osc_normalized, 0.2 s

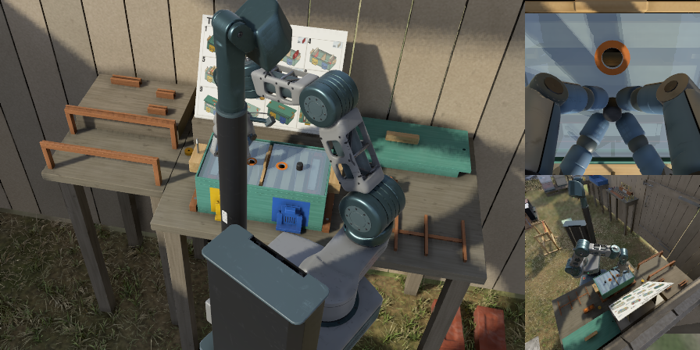R 229 438 150, 0 0 -100, -97 26 0, 18, tips 0 -19 154, 18 0 154, 0 18 154, -19 0 154. Base. Camera -606 -364 1223, 54 46 -70, 66 -75 2

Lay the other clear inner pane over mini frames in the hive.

[0.000, 0.000, 0.000, 0.000, 0.000, 0.000, 0.55, 0.000, -0.038, 0.013, 0.041, 0.000, 0.013, 0.000, 0.040, 0.013, -0.037, 0.000, 0.013, 0.000, 0.000, 0.000]
